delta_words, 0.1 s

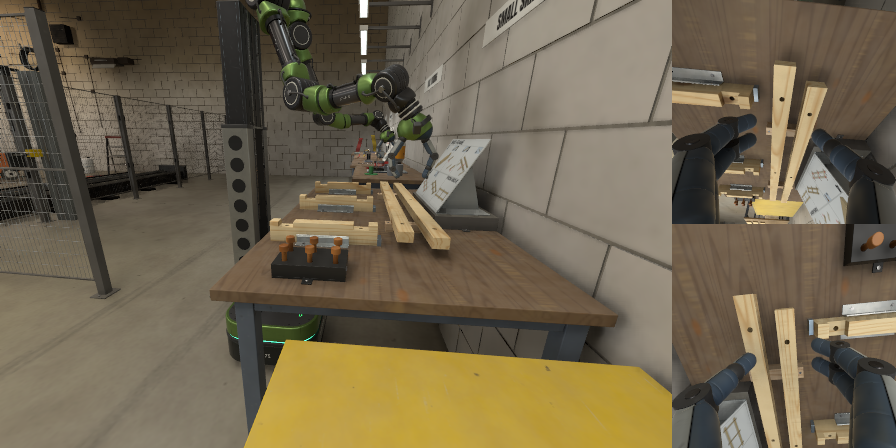R 207 84 778, 0 100 -1, -100 0 10, 60, tips 0 -39 146, 12 38 146, -12 38 146. L 302 86 1714, -4 94 -34, 100 0 -10, 60, tips 0 40 146, 12 -38 146, -12 -38 146. Base. Camera 306, 0 29 96, 100 -1 0

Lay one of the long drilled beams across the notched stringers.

R left 2 near 3 tipaway 0 open 1t500500500i500500500m500500500 L left 2 up 2 near 3 tipaway 0 open 1i500499500m500499500 B500499500
